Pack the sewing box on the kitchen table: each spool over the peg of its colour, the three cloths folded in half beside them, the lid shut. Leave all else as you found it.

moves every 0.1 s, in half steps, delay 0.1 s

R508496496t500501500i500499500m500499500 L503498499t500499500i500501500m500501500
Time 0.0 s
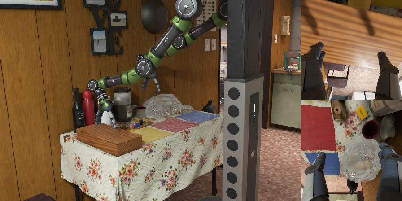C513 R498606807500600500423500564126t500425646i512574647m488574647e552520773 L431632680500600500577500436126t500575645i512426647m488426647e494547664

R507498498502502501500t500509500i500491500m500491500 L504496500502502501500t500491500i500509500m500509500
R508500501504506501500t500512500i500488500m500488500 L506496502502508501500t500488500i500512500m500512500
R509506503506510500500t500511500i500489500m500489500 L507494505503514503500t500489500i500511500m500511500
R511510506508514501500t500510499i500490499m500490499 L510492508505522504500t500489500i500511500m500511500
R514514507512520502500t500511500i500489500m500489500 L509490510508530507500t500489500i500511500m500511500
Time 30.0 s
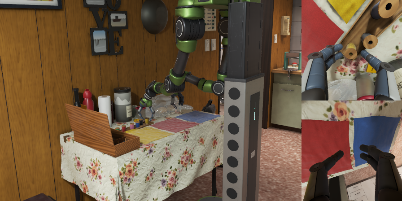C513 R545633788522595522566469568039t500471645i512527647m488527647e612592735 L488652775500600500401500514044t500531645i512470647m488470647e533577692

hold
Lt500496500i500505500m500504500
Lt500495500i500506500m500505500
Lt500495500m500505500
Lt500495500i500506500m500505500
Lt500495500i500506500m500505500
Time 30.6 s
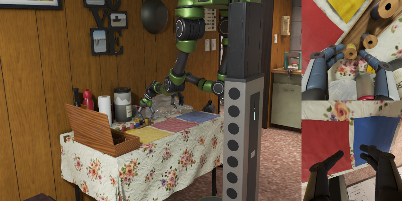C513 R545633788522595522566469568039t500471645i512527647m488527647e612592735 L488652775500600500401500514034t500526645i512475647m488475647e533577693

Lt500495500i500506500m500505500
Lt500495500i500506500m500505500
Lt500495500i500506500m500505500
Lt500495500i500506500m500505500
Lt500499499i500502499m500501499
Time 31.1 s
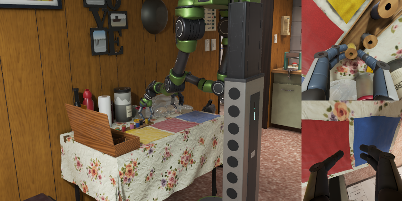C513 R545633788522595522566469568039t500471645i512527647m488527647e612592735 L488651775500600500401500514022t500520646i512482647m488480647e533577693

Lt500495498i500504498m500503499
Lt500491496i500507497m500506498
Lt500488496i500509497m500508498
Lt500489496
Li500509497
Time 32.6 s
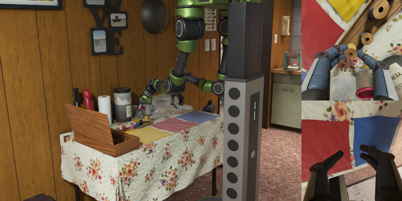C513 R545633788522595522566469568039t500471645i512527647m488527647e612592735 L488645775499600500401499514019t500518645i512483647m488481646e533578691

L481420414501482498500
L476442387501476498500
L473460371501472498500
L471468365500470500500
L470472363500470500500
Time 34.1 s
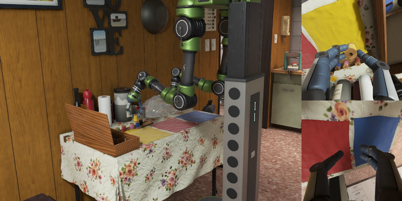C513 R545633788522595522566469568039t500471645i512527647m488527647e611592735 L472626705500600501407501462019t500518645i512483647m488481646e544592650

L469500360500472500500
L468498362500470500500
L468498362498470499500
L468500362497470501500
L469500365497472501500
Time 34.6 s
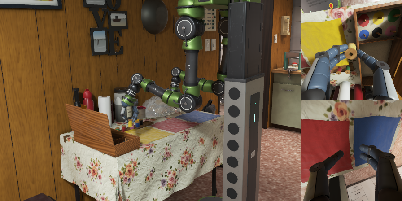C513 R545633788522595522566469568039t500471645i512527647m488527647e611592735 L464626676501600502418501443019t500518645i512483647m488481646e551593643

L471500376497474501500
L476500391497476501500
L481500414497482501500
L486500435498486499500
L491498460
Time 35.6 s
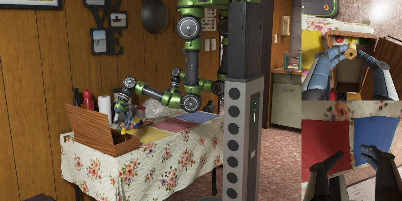C513 R545633788522595522566469568039t500471645i512527647m488527647e611592735 L458627650501600500430501429019t500518645i512483647m488481646e552593643

hold
L501508498
L501518498
L503534499
L503544499
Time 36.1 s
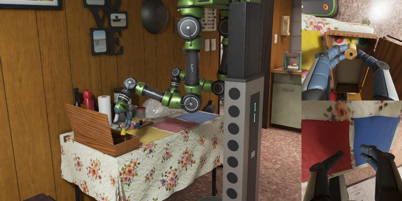C513 R545633788522595522566469568039t500471645i512527647m488527647e611592735 L458628650500600500430500429019t500518645i512483647m488481646e552593643

L503546499
L503542499
L503534499
L503526499
L503516499
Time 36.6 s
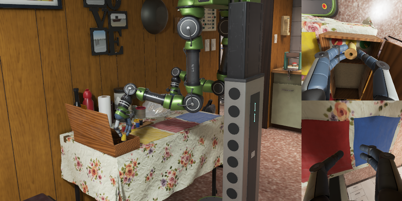C513 R545633788522595522566469568039t500471645i512527647m488527647e611592735 L459637650500600500430500429019t500518645i512483647m488481646e554593642

hold
Li500510496m500509497
hold
hold
hold
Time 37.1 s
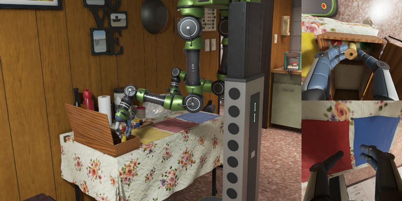C513 R545633788522595522566469568039t500471645i512527647m488527647e611592735 L459638650500600500430500429019t500519645i512483646m488482646e555593642

hold
L502498501
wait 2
L502500501
L502504501500498500500
L502510501
L501512498
L501514498
L501514498
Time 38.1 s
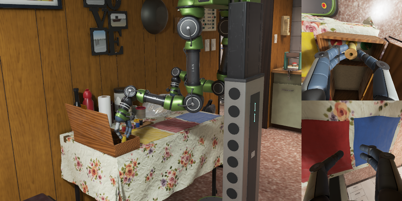C513 R545633788522595522566469568039t500471645i512527647m488527647e611592735 L459640650500600500430500428019t500519645i512483646m488482646e554593642

L503514499
L503514499
L503514499
L502516501
L502516501
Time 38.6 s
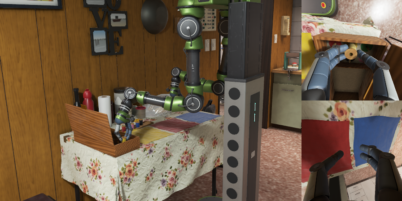C513 R545633788522595522566469568039t500471645i512527647m488527647e611592735 L459642650500600500431500428019t500519645i512483646m488482646e555593642

L502514501
L501512498
hold
hold
hold
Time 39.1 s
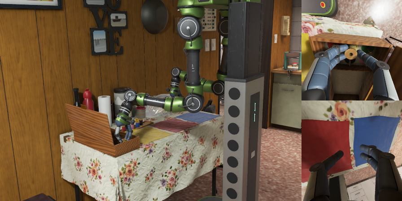C513 R545633788522595522566469568039t500471645i512527647m488527647e611592735 L459645650500600500430500428019t500519645i512483646m488482646e555593642

hold
Lt500494498i500507498m500506498
Lt500498499i500502499m500502499
Lt500501500i500499500m500499500
Lt500502500i500498500m500498500
Lt500503500i500497500m500497500
Lt500504500i500496500m500496500
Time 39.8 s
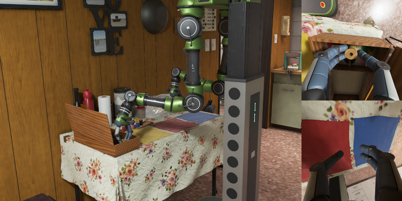C513 R545633788522595522566469568039t500471645i512527647m488527647e611592735 L459645650500600500431500428023t500521645i512481647m488480646e555593642

Lt500510500i500489500m500490500
Lt500508500
hold
hold
Lt500501500m500499500
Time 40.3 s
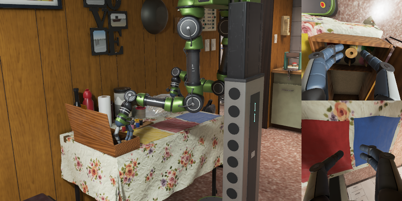C513 R545633788522595522566469568039t500471645i512527647m488527647e611592735 L459645650500600500431500428043t500530645i512470647m488470646e555593642

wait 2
L502484501
L502466501
L504442501
L504426508499502502500
L509428540500508500500
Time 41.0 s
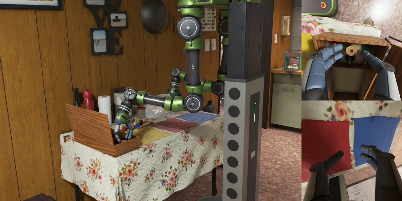C513 R545633788522595522566469568039t500471645i512527647m488527647e611592735 L459640650500600500431500428044t500531645i512470647m488470646e554593642

L515442576500514500500
L519464609500520500500
L523480628500524500500
L525492635500526500500
L527498640500526500500
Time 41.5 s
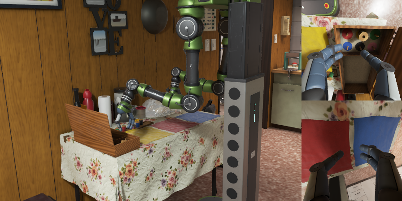C513 R545633788522595522566469568039t500471645i512527647m488527647e611592735 L461631667499600499423499436044t500531645i512470647m488470646e551593643

L527500640501526498500
L527498640503526499500
L527500640503528499500
L527498640502528501500
L527500640500528500500
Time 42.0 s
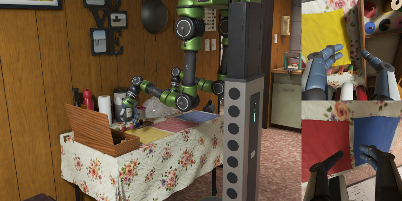C513 R545633788522595522566469568039t500471645i512527647m488527647e611592735 L466631695500600499413499451044t500531645i512470647m488470646e544593649

L527498640500526500500
L525500639503526499500
L525500639503526499500
L525504639503524499500
L527508640502524501500
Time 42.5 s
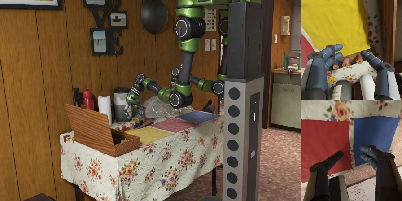C513 R545633788522595522566469568039t500471645i512527647m488527647e611592735 L470631720500600499406499466044t500531645i512470647m488470646e538591659

L527514640502522501500
L526516638500522500500
L525516639500522500500
L525516635500520500500
L523520622502518501500
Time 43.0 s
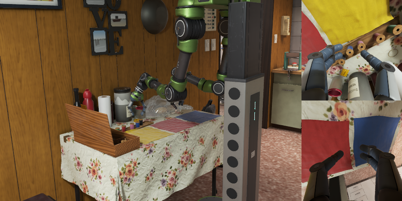C513 R545633788522595522566469568039t500471645i512527647m488527647e612592735 L474634748499600499402499481044t500531645i512470647m488470646e533585676

L519522603503516499500
L514530571
L509532544503508499500
L505526521
L504514508502502501500
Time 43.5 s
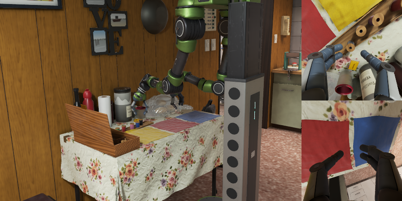C513 R545633788522595522566469568039t500471645i512527647m488527647e612592735 L477640768500600499400500491044t500531645i512470647m488470646e529578691

hold
hold
hold
hold
L501508498
L501520498
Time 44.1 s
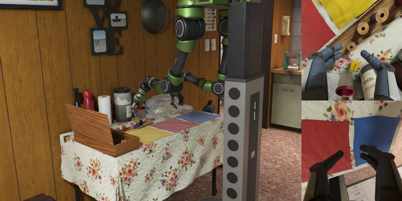C513 R545633788522595522566469568039t500471645i512527647m488527647e612592735 L478641768500600500400500492044t500531645i512470647m488470646e530577691

L499536497
L499546497
L499546497
L501540498503500499500
L501526498
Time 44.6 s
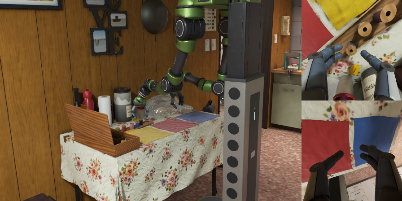C513 R545633788522595522566469568039t500471645i512527647m488527647e612592735 L477649768500600499400500492044t500531645i512470647m488470646e529576692

hold
hold
hold
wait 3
L500498496
hold
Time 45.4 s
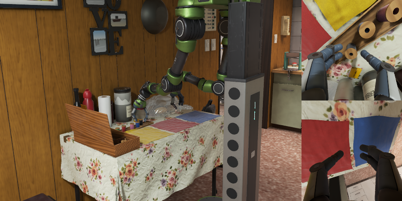C513 R545633788522595522566469568039t500471645i512527647m488527647e612592735 L477652768500600500400500492044t500531645i512470647m488470646e529577692

hold
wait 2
Lt500496500i500505500m500505500
hold
Li500505500
Lt500496500i500505500m500504500
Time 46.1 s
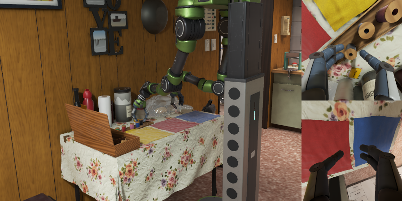C513 R545633788522595522566469568039t500471645i512527647m488527647e612592735 L477652768500600500400500492037t500528645i512474647m488474646e529577692

Lt500496500i500505500m500504500
Lt500496500i500505500m500504500
Lt500496500i500505500m500504500
Lt500496500i500505500m500504500
Lt500496500i500505500m500504500
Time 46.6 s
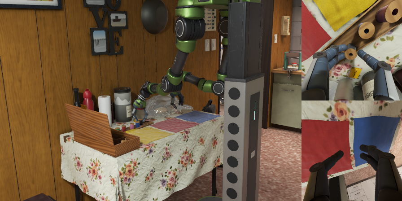C513 R545633788522595522566469568039t500471645i512527647m488527647e612592735 L477652768500600500400500492026t500522645i512480647m488479646e529577692

Lt500496500i500505500m500504500
Lt500501500i500501500m500500501
Lt500497499i500503499m500503499
Lt500492497i500506497m500506497
Lt500490497m500507497
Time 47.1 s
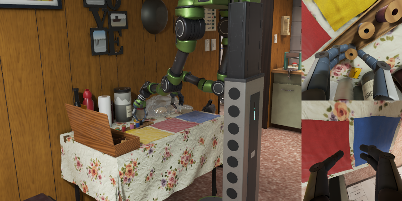C513 R545633788522595522566469568039t500471645i512527647m488527647e612592735 L477652768500600500400500492022t500521645i512483647m488480647e529577692

Lt500493498i500504498m500505498
Li500504499
Li500505499m500506499
Lt500493498
hold
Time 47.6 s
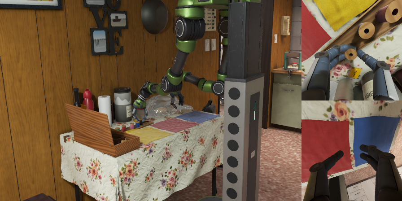C513 R545633788522595522566469568039t500471645i512527647m488527647e612592735 L477652768500600500400500492021t500520645i512484646m488481646e529577692

Lm500507498
Li500506498
L501490498
L501478498t500492498
L501458498
L501436498m500508498
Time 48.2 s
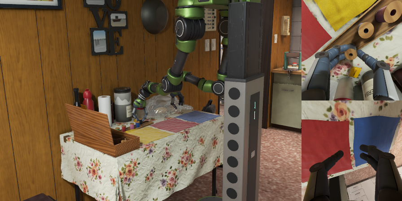C513 R545633788522595522566469568039t500471645i512527647m488527647e612592735 L477649768500600500400500492020t500519645i512484646m488481647e529577691

L499418487500498500500t500492497i500507498m500508497
L493404467500494500500
L485410437500488500500
L477428408500482500500t500491497m500509497
L472450385498480499500
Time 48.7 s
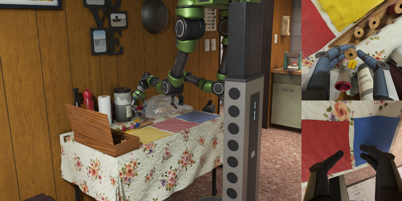C513 R545633788522595522566469568039t500471645i512527647m488527647e612592735 L475633761500600501401500487020t500519645i512484646m488481646e530581684

L470464374498478499500
L467470370498476499500
L466476368498476499500
L466480368500474500500
L467488366499474502500
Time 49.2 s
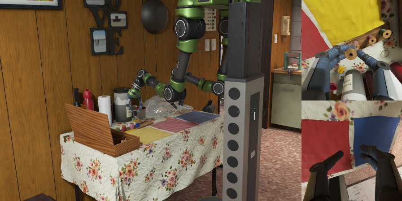C513 R545633788522595522566469568039t500471645i512527647m488527647e612592735 L469627738500600501404500473020t500519645i512484647m488481646e532586673

L467494366499474502500
L467498366497476501500
L467498366498476499500
L467498366498476499500
L467498366498474499500
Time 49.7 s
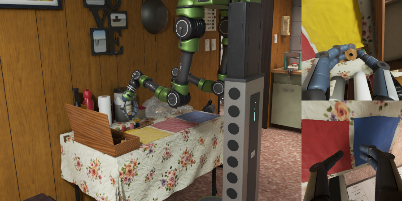C513 R545633788522595522566469568039t500471645i512527647m488527647e611592735 L462626710500600501411500455020t500519645i512484646m488481646e537591657

L468500367500474500500
L468500367499474502500
L468500367499476502500
L466498368497476501500
L467498366498476499500
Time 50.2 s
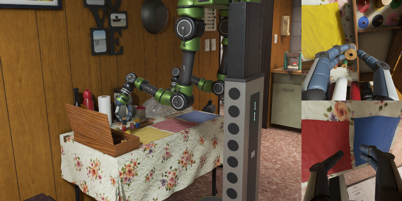C513 R545633788522595522566469568039t500471645i512527647m488527647e611592735 L455626683500600501419500441020t500519645i512484647m488481646e541592649

L468498375498476499500
L472500387497478501500
L479500407497482501500
L484498428499486502500
L489498449
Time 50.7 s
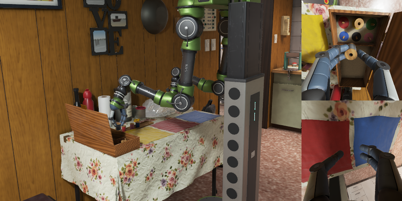C513 R545633788522595522566469568039t500471645i512527647m488527647e611592735 L450626662500600500429500430020t500519645i512484647m488481646e541592646

hold
hold
hold
hold
hold
L503508499
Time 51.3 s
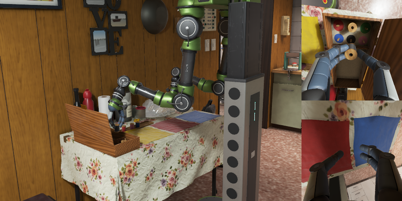C513 R545633788522595522566469568039t500471645i512527647m488527647e611592735 L449626659500600500430500429020t500519645i512484647m488481646e541592646

L503518497
L501534496498500499500
L501546496
L501548496
L501544496
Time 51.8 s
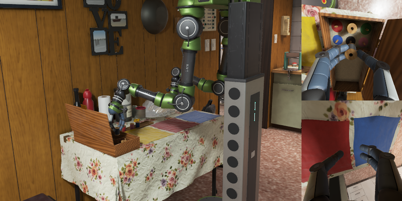C513 R545633788522595522566469568039t500471645i512527647m488527647e611592735 L449632658500600499430500429020t500519645i512484647m488481646e542593646

L501536496
L503526497500498500500
L503516499
L503508499
hold
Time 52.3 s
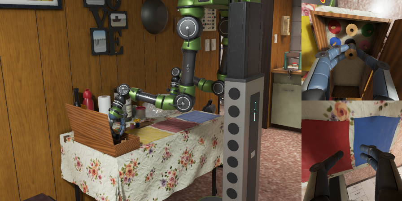C513 R545633788522595522566469568039t500471645i512527647m488527647e611592735 L449638658500600499430500428020t500519645i512484647m488481646e543593645

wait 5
L504498501
hold
hold
hold
hold
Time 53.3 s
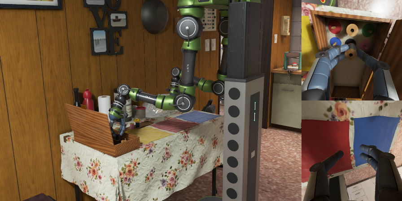C513 R545633788522595522566469568039t500471645i512527647m488527647e611592735 L449638658500600499430500428020t500519645i512484647m488481646e543593645

L501500498
L501506498502502501500
L499510497
L501514498
L501514498
L503514499
L503498499
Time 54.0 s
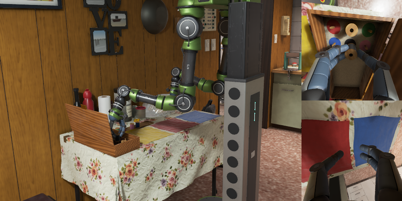C513 R545633788522595522566469568039t500471645i512527647m488527647e611592735 L449640658500600500430500429020t500519645i512484646m488481646e544593645

hold
hold
hold
hold
hold
